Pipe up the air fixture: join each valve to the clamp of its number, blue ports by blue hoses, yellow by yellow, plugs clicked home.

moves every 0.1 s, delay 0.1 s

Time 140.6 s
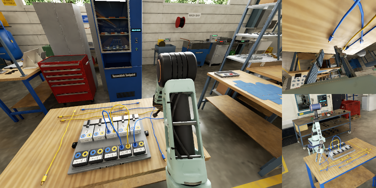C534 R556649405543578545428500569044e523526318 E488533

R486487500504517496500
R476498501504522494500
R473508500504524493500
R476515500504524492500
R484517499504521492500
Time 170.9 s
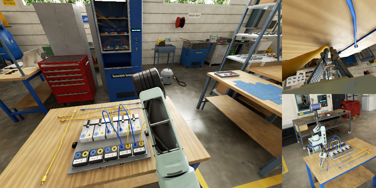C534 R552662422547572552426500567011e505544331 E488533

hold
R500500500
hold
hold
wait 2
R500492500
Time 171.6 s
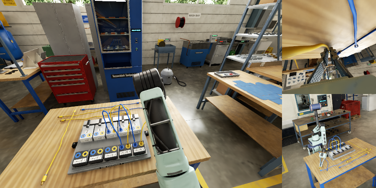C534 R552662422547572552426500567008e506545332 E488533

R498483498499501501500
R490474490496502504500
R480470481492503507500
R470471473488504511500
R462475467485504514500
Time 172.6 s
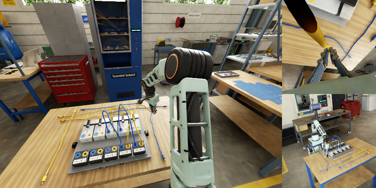C534 R522639398516598514433500574008e529525316 E488533

R451483469478501523500
R450485469479501524500
R449487469479501524500
R448490468479501523500
R449495468480501522500
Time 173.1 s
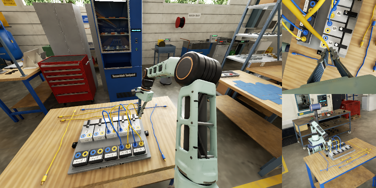C534 R494630381473594477434500575008e538529320 E488533

R458504473485501517500
R469511479490501512500
R481513487494501507500
R492511494
R499507498
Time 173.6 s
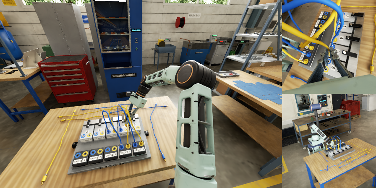C534 R477633370453578460435500576008e543538328 E488533

hold
R500501500
hold
hold
hold
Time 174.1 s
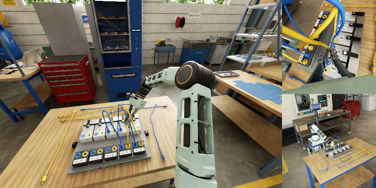C534 R477634370453578460435500576008e543538328 E488533

R501505501499500501500
R501510501
R501510500499500501500
R500506499
R500504500
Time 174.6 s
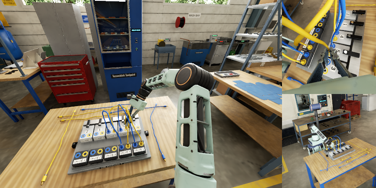C534 R477637370452577459435500576008e543541330 E488533

R500504501
R500505500
R499506500
hold
hold
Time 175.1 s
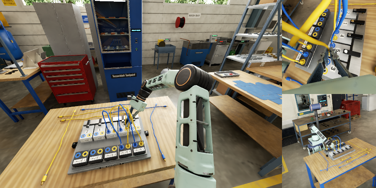C534 R477639370452577459435500576008e543542331 E488533

hold
R500504500
R500507500
R500509500
R500510500
R499511500
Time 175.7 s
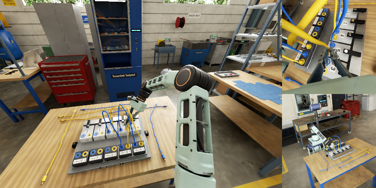C534 R477640370451577459435500576008e544543332 E488533

R499511500
R499510500
hold
hold
R499506500
R499503500
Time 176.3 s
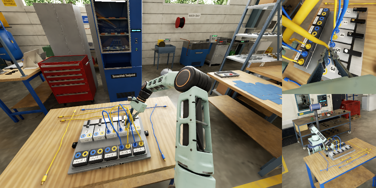C534 R477641371451576458435500576008e544544333 E488533

R499500500
R499499500
R499498500
hold
hold
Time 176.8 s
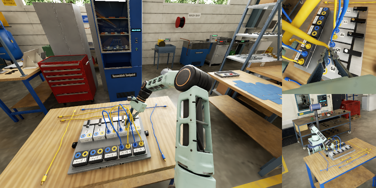C534 R478641370452577459435500576008e544542331 E488533

R499499500500500501512
R499500500
hold
hold
hold
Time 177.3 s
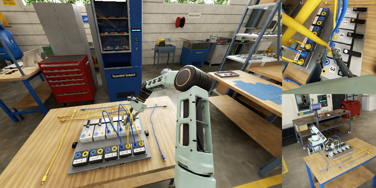C534 R477641370451577459435500576021e544543331 E488533

hold
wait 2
R505494504
R512486509
R521475517500501499500
R529468523501503498500
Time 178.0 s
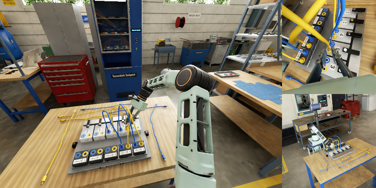C534 R481637373451577459435500576021e545542330 E488533

R537473522504511495500
R542482518507520490523
R539491510507525487500
R535498504506526486500
R531503499505526485500
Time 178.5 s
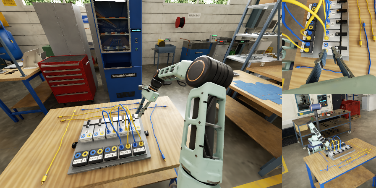C534 R499627382454586478458500591026e548531319 E488533

R530505495504526484500
R529507490502526484500
R529508486501526484500
R528508482499526484500
R527508479497526484500
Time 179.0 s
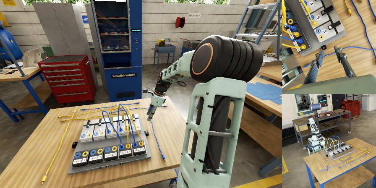C534 R517630377480598503512500599044e537515300 E488533

R527510477495526484500
R525510475493526484500
R522510473491525484500
R520511472490525484500
R516511472488524484500
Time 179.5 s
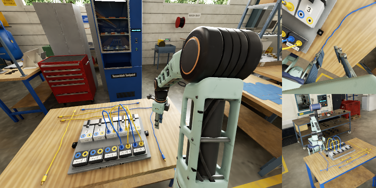C534 R531636363509599493557501582044e530514299 E488533

R513511472486523485500
R507511473484522485500
R502512473481521486500
R497514474480520487500
R493516475479519488500
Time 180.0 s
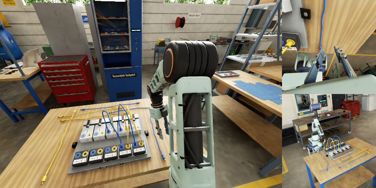C534 R535641349525589462584500555044e525521311 E488533

R490519478479516491500
R489523481481513493500
R492521488488509495500
R496516494494504498500
R499509497498501500500
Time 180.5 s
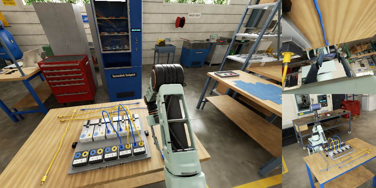C534 R531651338522565428596500529044e521540331 E488533

hold
R500501500
hold
hold
hold
R500506499500500500493
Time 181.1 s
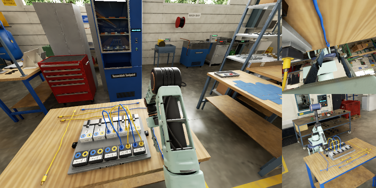C534 R531654338522564426596500528044e520542333 E488533

R500513498500500500482
R500517497
R500517497
R500513498
R500508500
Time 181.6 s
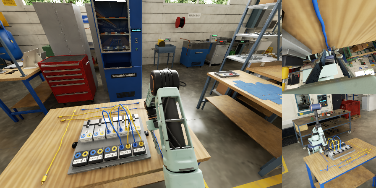C534 R531661337522564426596500528026e520547336 E488533

R500504500501501500500
hold
R500503501501500500486
R500503500
hold
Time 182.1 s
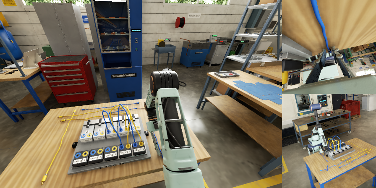C534 R530662337521564426596500528024e520547336 E488533

hold
R503502500
R503502498
R504502496500500499494
R504502495500500499488
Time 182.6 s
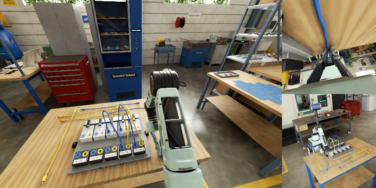C534 R530662336521564426596501528012e520547336 E488533

hold
hold
hold
hold
R501493499
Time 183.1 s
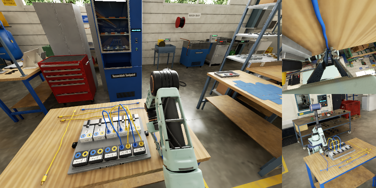C534 R531662335521564426596500528008e520546335 E488533

R502484501502499501500
R504475512509496503500
R506472524516492506500
R506476532521489508500
R504482535523487510500
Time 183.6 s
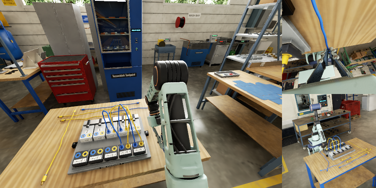C534 R533651342522577441593500536008e522535327 E488533

R501487536524486512500
R497488536524485513500
R491489534522485514500
R486489533521484516500
R481489532520484517500
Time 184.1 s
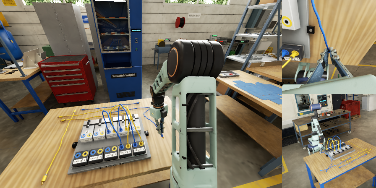C534 R531645361511598485580500560008e528519308 E488533

R477488530519483518500
R472487527517483519500
R467486523516482521500
R461484515514482522500
R455482506513483523500
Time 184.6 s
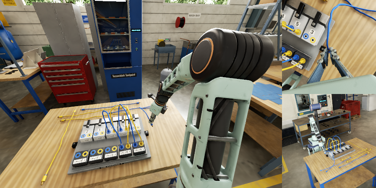C534 R514637376472594517553500585008e540514297 E488533

R450481493511484522500
R449483481509486520500
R456493479506490515500
R468504484503495510500
R481510491500497506500
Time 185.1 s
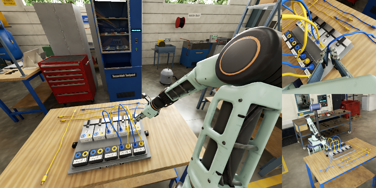C534 R491631370442579522535499594008e551516295 E488533

R491510496
R497506499
R499503500500500500500
hold
hold
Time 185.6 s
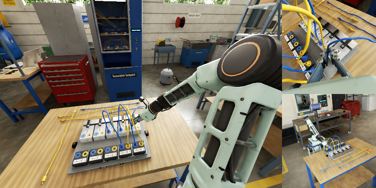C534 R489634369440577521533500594008e554518298 E488533

hold
R501504499502500500500
R502508499503500500500
R501508499
R500506500501500500500
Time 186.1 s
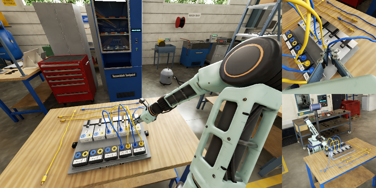C534 R489637369440577523533498594008e556519299 E488533

R500505500
R500504500
R500504500
R500505500
R500505500
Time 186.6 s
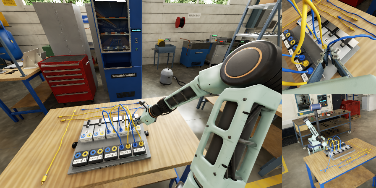C534 R489639369440577523533497594008e558521301 E488533

R500504500
R500503500
hold
hold
hold
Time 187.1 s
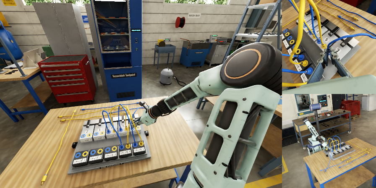C534 R489640369440576523533497594008e559522301 E488533

R500504500
R500507500
R500508500
R500509500
R500510500
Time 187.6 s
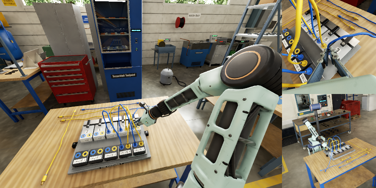C534 R489642369440576524533497594008e560523303 E488533

R500510500
hold
hold
R499506500
R499503500
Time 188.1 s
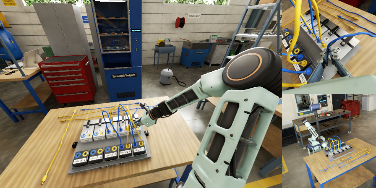C534 R489642369439575524533497594008e562524303 E488533

R499501500
R499499500
hold
hold
R500500500500500500512
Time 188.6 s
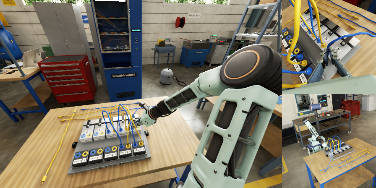C534 R489642369440577523533497594008e560523302 E488533

hold
hold
hold
hold
hold
R506494498
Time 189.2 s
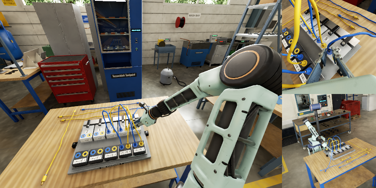C534 R489642369440577523533497594021e560523302 E488533

R513487496499500500500
R523477493
R531472495498498498523
R533477509496493492500
R532487527494487484500
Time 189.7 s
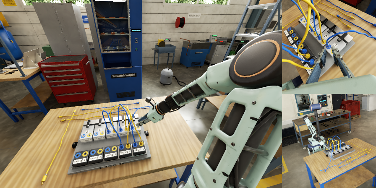C534 R502631368443580519529499596034e553515293 E488533

R530496540494484478500
R528502545495484475500
R526506549497484474500
R524509551499484473500
R522511554502485472500
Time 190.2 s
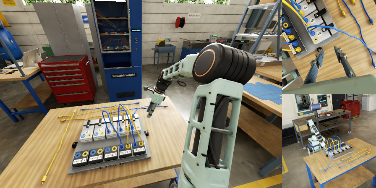C534 R516631389476597500502501600044e546522309 E488533

R520513556504485472500
R519514557505485472500
R518515557506485473500
R515515556508485473500
R514515555510485473500
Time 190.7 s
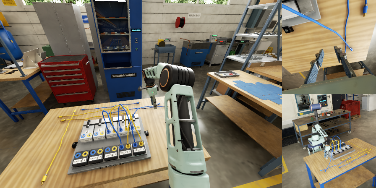C534 R528637419524597506475501597044e530541332 E488533

R513516554511484474500
R512518551512483476500
R510522545512484479500
R507524537511487483500
R504522523507491489500
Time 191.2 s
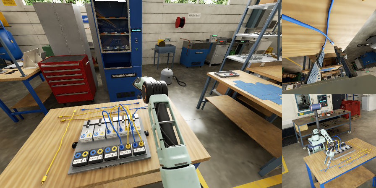C534 R536649446558573535448500585044e511563343 E488533

R500516511504495495500
R499508504
R499504501
R500502500
hold
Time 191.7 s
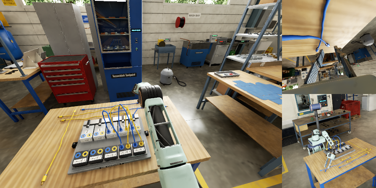C534 R536653449560570540445500583044e509566344 E488533

hold
R504508499499494501492
R507515498498489501482
R509517498498487502500
R507517498498487502500
R505514498499492502500
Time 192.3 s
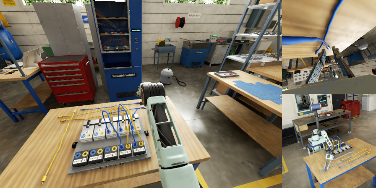C534 R538658448553571546434500575026e512562343 E488533

R501510499500497501486
R499505500
R500503501
R503501503
R504501504
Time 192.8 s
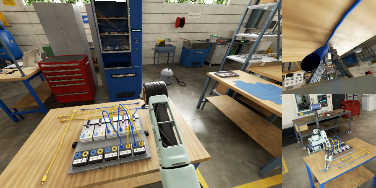C534 R540662448548572550429500570012e514562343 E488533

hold
hold
R501501501
R501501501500500500494
R501502501500500500494
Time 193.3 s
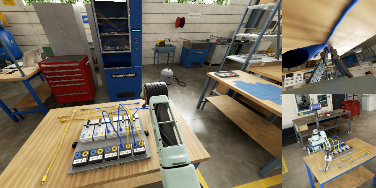C534 R541662449548572549429500570012e515562343 E488533

R501501501500500500489
hold
hold
hold
R500493500
R499482497499502501500
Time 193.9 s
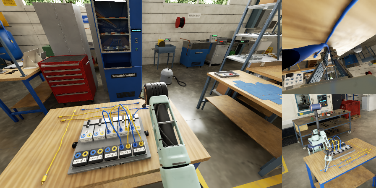C534 R541662449548572549429500570008e515562343 E488533

R495466488498509503500
R491457478496516505500
R486453471494521507500
R484453466494524508500
R482454464495525509500
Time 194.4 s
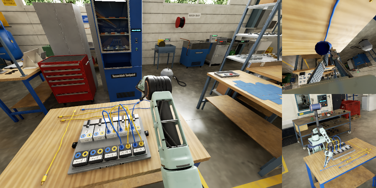C534 R537645441552578536444499583008e516552339 E488533

R480454463496526509500
R479455463496528510500
R478458463497528510500
R478459462498528510500
R477459461499529510500
